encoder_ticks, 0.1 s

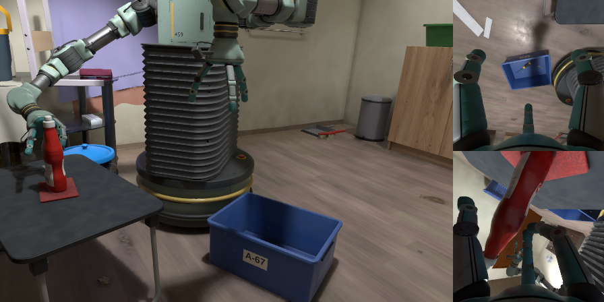R joints 43 43 -61 56 -60 64 -27, 571 -243 446, 31 83 -46, -94 35 0, 56, tips 0 -95 141, 6 2 144, -6 1 144. L joints 88 39 -88 78 -127 110 -86, 580 269 632, 0 0 -100, 0 -100 0, 142, tips 0 82 147, 71 -41 147, -71 -41 147. Torso joints 53. Camera 1393 482 775, -92 -22 -31, -25 97 4
2533,2543,1358,2684,1363,2776,1736,56,0,-95,141,6,2,144,-6,1,144,3054,2491,1045,2941,602,3302,1068,142,0,82,147,71,-41,147,-71,-41,147,53

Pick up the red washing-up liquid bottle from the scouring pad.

2549,2514,1352,2650,1356,2778,1736,41,0,-95,141,1,1,142,-1,0,141,3054,2492,1045,2941,602,3302,1068,142,0,82,147,71,-41,147,-71,-41,147,53
